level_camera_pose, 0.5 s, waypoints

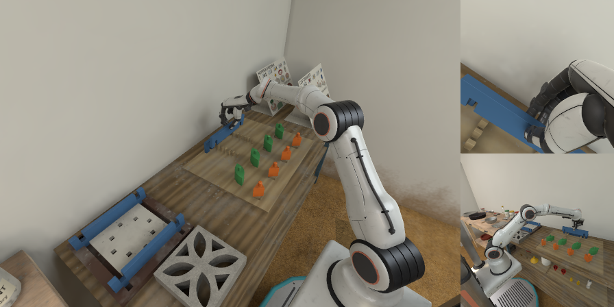R -6 603 983, -16 98 11, -81 -19 55, 8, tips 21 51 176, 33 81 178, 8 81 177, -14 57 86, -30 57 78. Base. Camera 736, 0 63 78, 100 -1 0
R499651496484598511419481555008t500500500i500500500m500500500r500500500l500500500 B500500500

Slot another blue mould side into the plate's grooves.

R482640468486599508408484535000t505539482i497480492m500482491r499502494l499502495
